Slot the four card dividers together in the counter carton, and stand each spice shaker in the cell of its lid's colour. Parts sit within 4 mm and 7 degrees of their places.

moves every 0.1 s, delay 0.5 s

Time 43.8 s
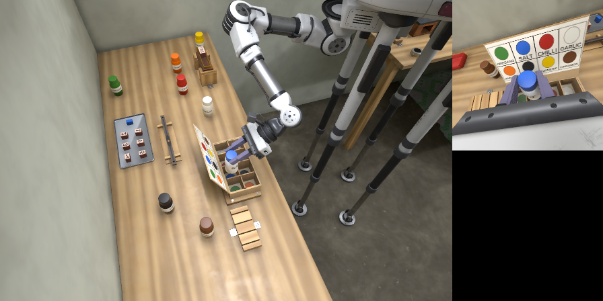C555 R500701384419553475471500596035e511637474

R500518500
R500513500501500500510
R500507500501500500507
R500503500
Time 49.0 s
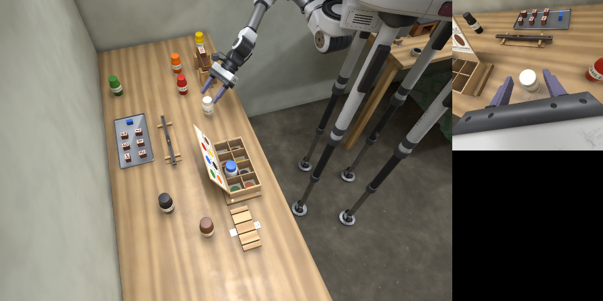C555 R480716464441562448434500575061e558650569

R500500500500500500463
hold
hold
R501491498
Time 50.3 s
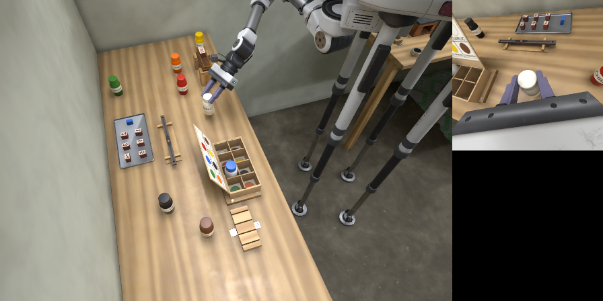C555 R480710457439562451437500578035e552651566

R513488453500511500500e455495432
R512493454500510499500e463496431
R511500459500509500500e472498435
R509507467500508500500
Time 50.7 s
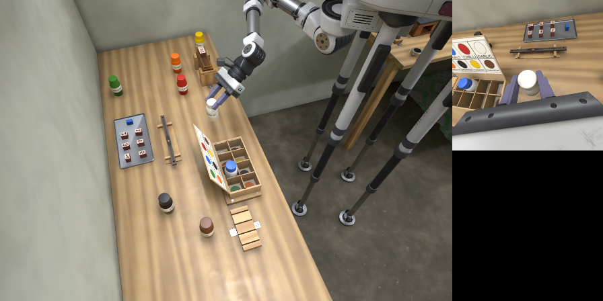C555 R484702442433562459448500585035e533652552

R506512479500505500500
R503514489
R501510497
hold
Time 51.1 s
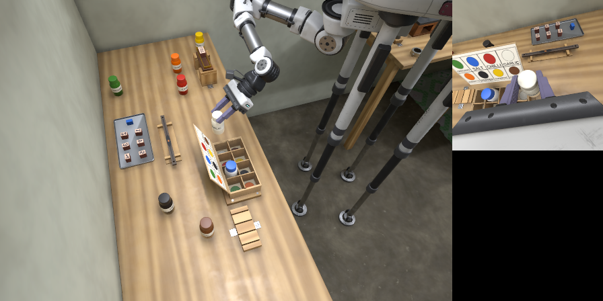C555 R490696419427562471463501593035e515650525

hold
hold
R500506501502501500500
R500512501503501501500
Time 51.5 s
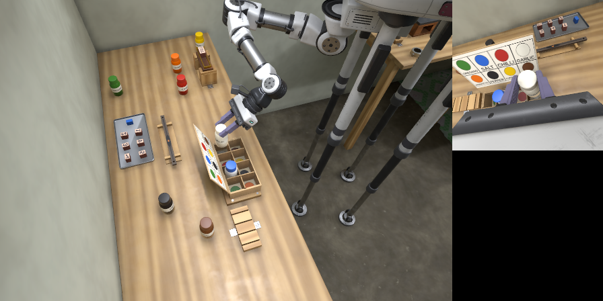C555 R492700409425562477471500596035e509652509

R501516500
R501517500
R500520500
R500523500
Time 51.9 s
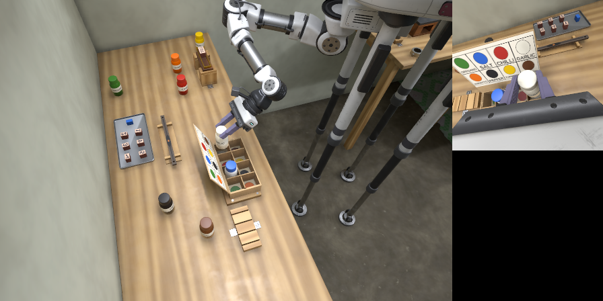C555 R493701409425562477471500596035e509652508

R500522499
R500518500
R500514500
R500510500500500500510
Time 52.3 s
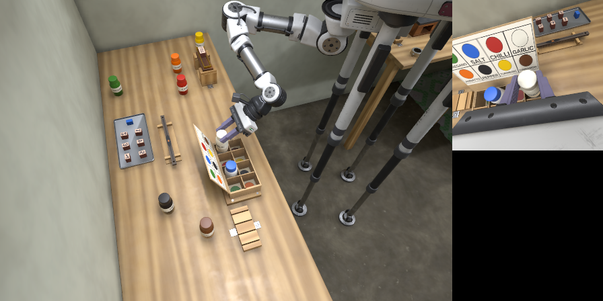C555 R493708409424562479471498596035e508655506

R500506500500500500507
Re500498499
R501502500
hold
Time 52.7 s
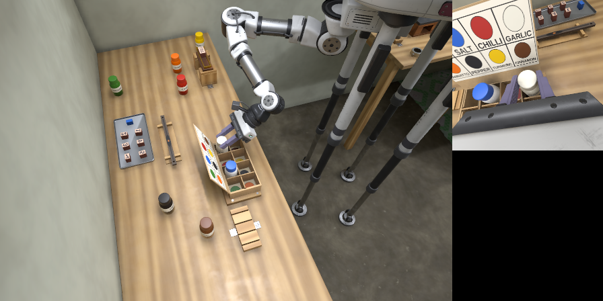C555 R493716409424562479471498596035e507660505

hold
hold
hold
hold
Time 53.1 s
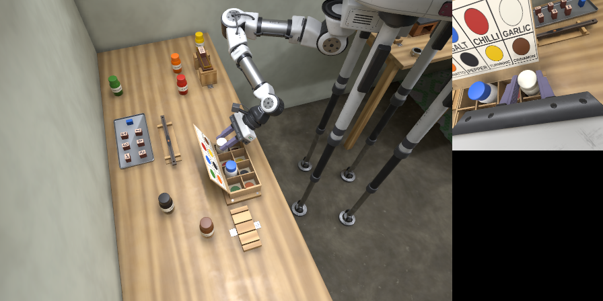C555 R493718409424561479471498596038e507661505

R502491501
R504482503
R503476505500501500500
R499475510500503500520
R490479524500509500500
R481484539500514500500e507490526
R475489548500518500500e509490529
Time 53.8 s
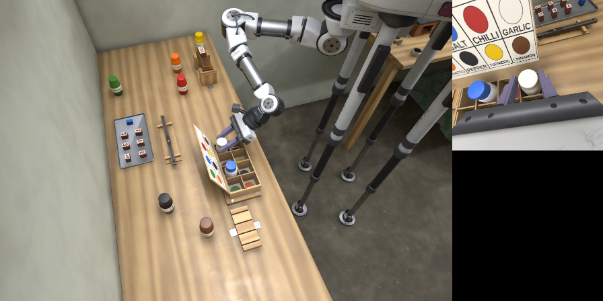C555 R493718409424562479471498596042e507660505

R473493552500519500500
R473495552500520500500e511488528
R474496552499520500500e513479525
R475496552500520500500e513482525
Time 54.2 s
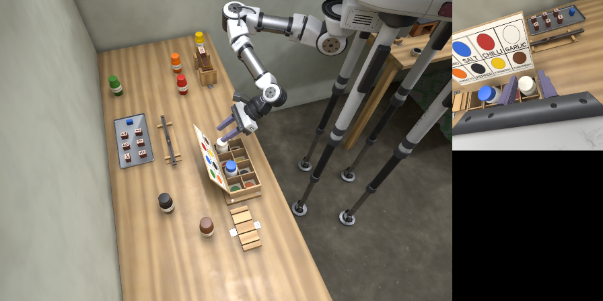C555 R493708414423562483477498597045e509656509

R475496553500520500500e513493524
R474496553500520500500e512498522
R475497552500519500500e513495522
R475497552500519500500e513484515
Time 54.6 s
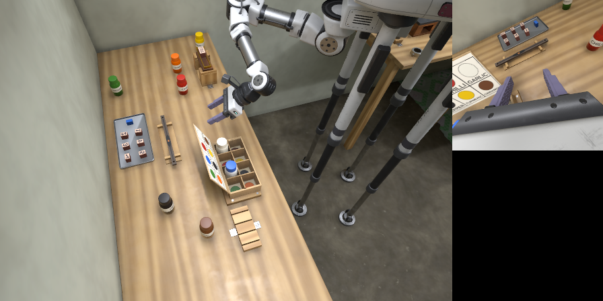C555 R482704435421562503503498600062e513652522

R476498551500520500500e512483514
R476501549500519500500e509493512
R477507546499517500500
R479514539500513500500
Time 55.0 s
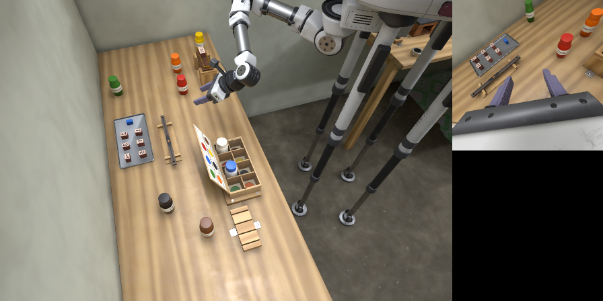C555 R471702457425562525531499595062e518647532

R483519531500510500500
R488519519500506500500
R492517510
R497510504
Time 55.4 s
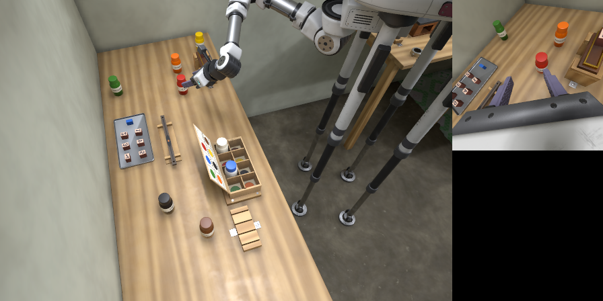C555 R461702479435562544556500583062e523643538

hold
hold
hold
hold
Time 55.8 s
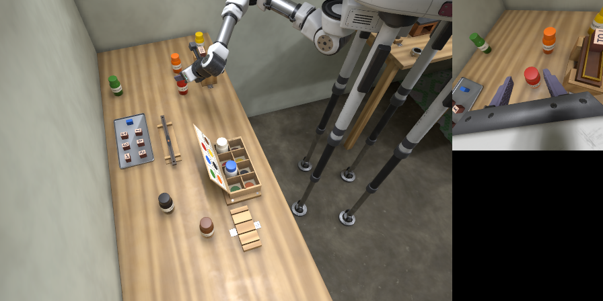C555 R454708493443562553568500573062e524647541

hold
R497506504
R495513508
R494516510500501501500
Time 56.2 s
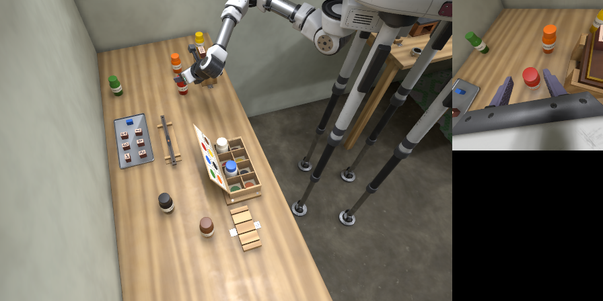C555 R453711494443562554568500573062e524649541

R494514508500501501460
R494512506500500500460
R495511505500499500460
R497507503500500500460
R499502501500500500460
hold
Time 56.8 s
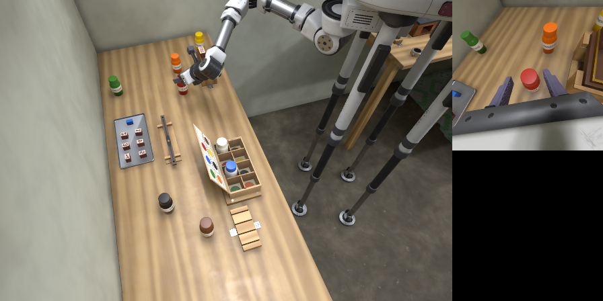C555 R451715496442562554568500573062e524651542

hold
hold
hold
R501492497
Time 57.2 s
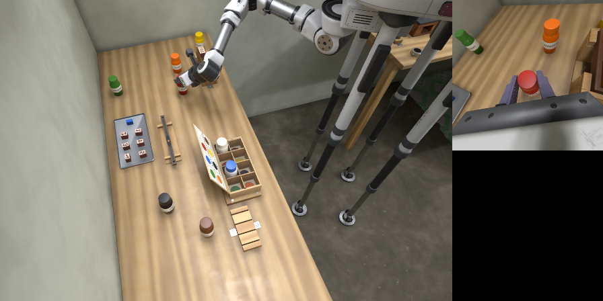C555 R449719498442561554568500573036e524653542

R503482493500498500500
R508472483500495500500
R514468471500491500500
R519471459500488500500e498480492
R521477452500486500500e495483488
R523483448500484500500e492488483
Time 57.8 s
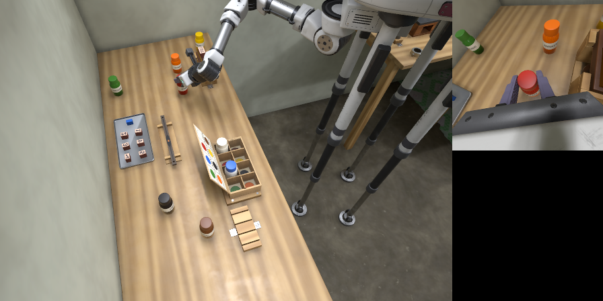C555 R450717498442561554568500573035e524653542

R524486446500484500500
R525487446500484500500
R525487447500484500500
R525487447500484500500
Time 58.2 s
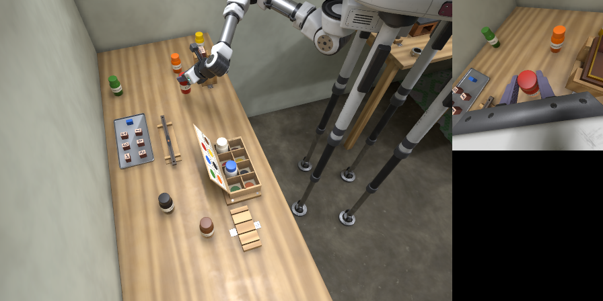C555 R456705484435562545557500582035e525646541

R525487446500484500500
R525487445500483500500
R525488446500483500500
R525488447500484500500e491492469
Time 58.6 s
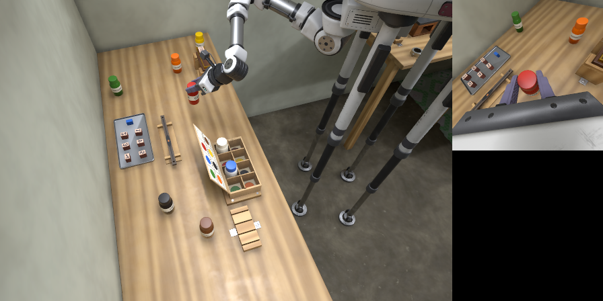C555 R466699462427562529537500593035e521641533

R525487446500484500500
R526488446499484500500
R526491446499484500500
R525499449500485500500
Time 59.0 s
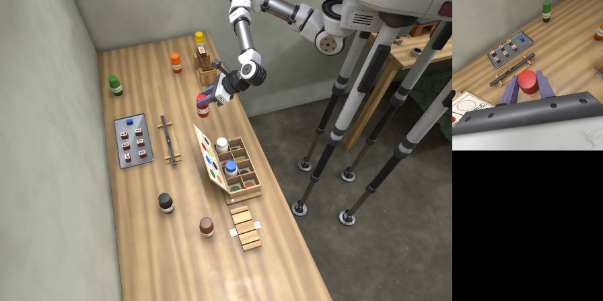C555 R476694439422562511514500599035e516639523

R523508453500486500500
R518520464500489500500
R512527476499492500500
R506527487
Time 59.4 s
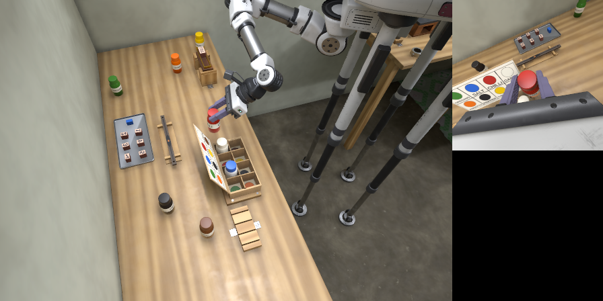C555 R487689417422562493491500600035e512637509

R503522494500498500500
R501512499
hold
R500500501
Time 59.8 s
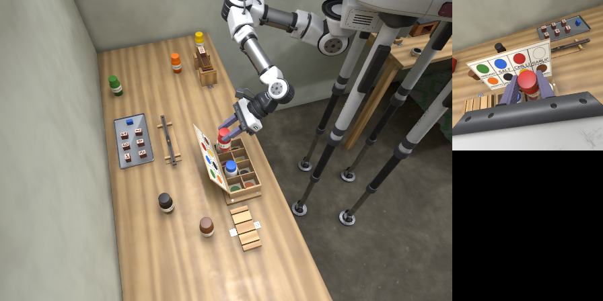C555 R495694399424562480474500597035e509639495

hold
R500502500
R500507500
R500514501501500500500e499504496
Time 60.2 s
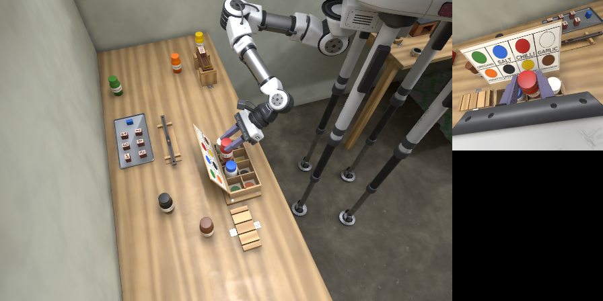C555 R497701396424561477471500596035e508644492

R500520501e499507494
R500524500e498511495
R500525500e498514495
R500523500e498513496
R500518500e499510495
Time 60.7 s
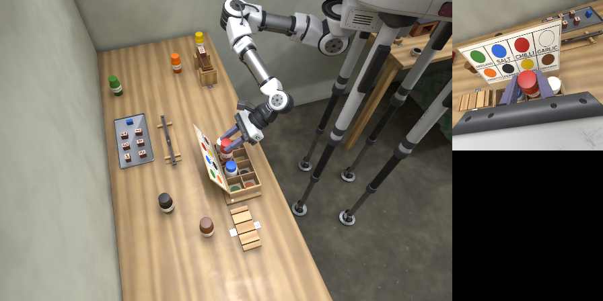C555 R497703397424561477471500596035e508645492

R500513500500500500510
R500508500500500500507
hold
hold
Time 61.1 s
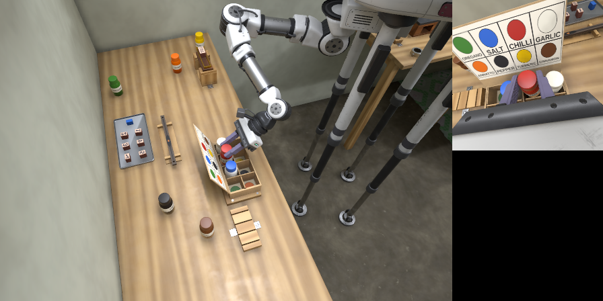C555 R496712397424561478471499596035e507649490

hold
R500500500
hold
hold
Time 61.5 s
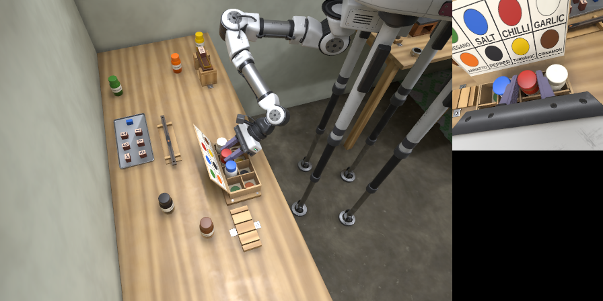C555 R496718397424561478471499596035e506652488

hold
R502491501
R504482502
R504475504
R500474509500501500519
R490478523500501501500
R480485538499502501500e508484545
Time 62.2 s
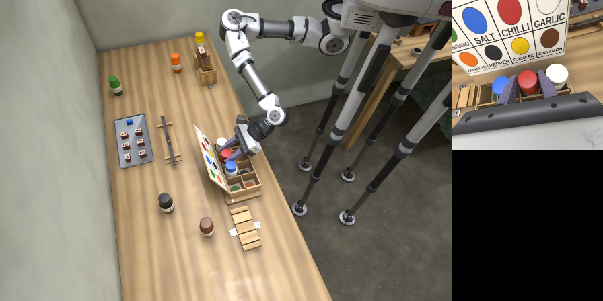C555 R496718397424561478471499596042e506652488

R473492547499502501500
R468496548500502501500
R464497545500502501500e517494553
R462497543500503501500e519492548
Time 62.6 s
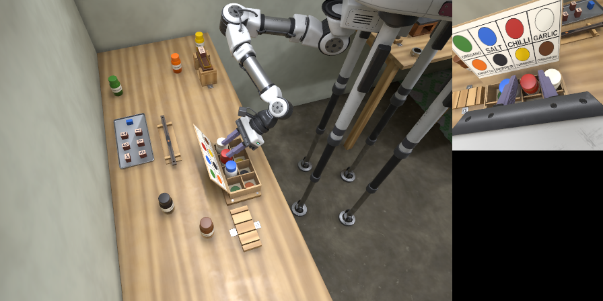C555 R498709399424561478471499596042e507648491

R459497542499503502500e520494542
R458498540e520498537
R456498539500502501500e519498533
R455497537500503501500e517498527
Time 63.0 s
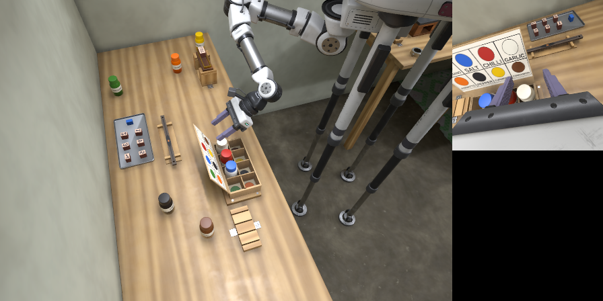C555 R487705416423560480474499597061e511643512

R455497536499503502500e515499522
R454497536e514499519
R453497536499502501500e511501515
R453497535500503501500e507502510
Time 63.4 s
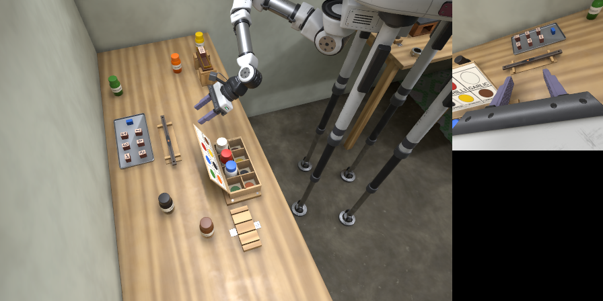C555 R471704434421559482477499597061e519640531

R453498533500503501500e504504507
R452498533499502502500e502502503
R451497533499502502500
R452497532500502501500
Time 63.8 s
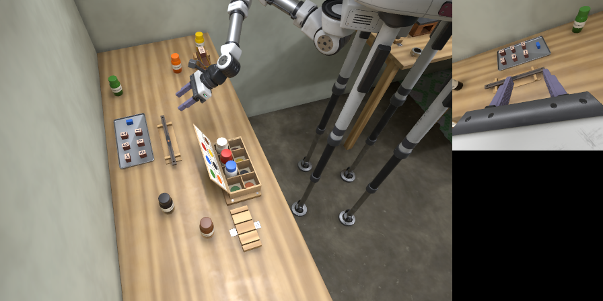C555 R452703449420557484480500598061e526640540

R452498531500503501500e493504493
R451498531e491504490
R450499532499503501500e489505487
R451501530499503502500e487509485
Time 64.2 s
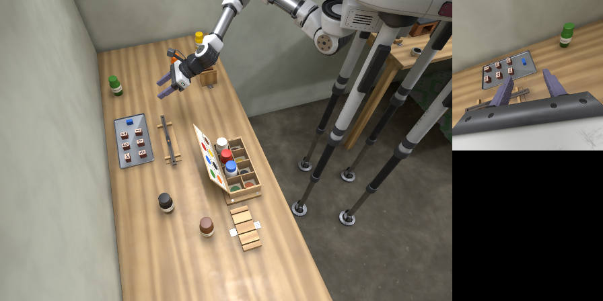C555 R432702464418556487484500599061e528641543

R453505528
R456510526500502501500
R461515521
R468520516500501501500
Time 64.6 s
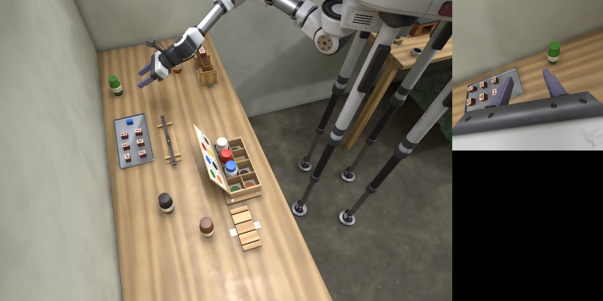C555 R411701478417555489487500599061e526642541

R478520509500501501500
R487518504
R494511499
R498505499
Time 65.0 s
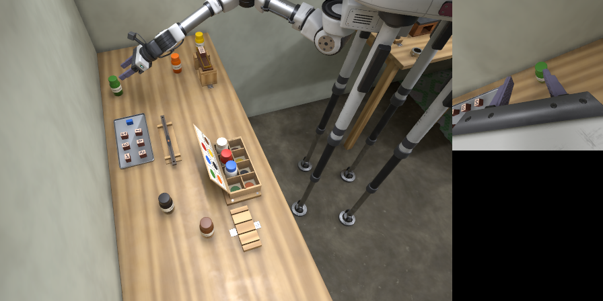C555 R392702490416554492490500600061e520647534

hold
hold
hold
hold
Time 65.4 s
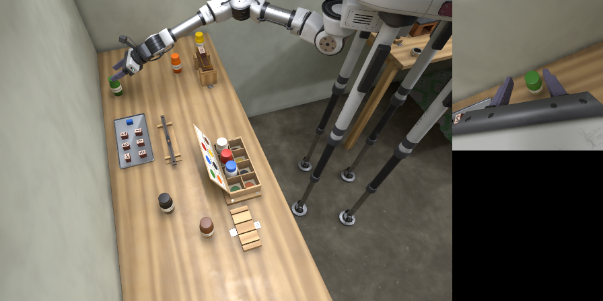C555 R382709495415553493491500600061e515655527

R500500499
hold
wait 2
R497505503
R494511505
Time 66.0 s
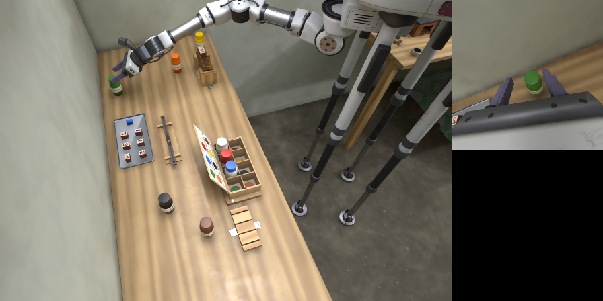C555 R381711494415553493491500600061e514656526

R492515505
R492515503500500499460
R492513500500500500460
R493512499500500500460
R495507500
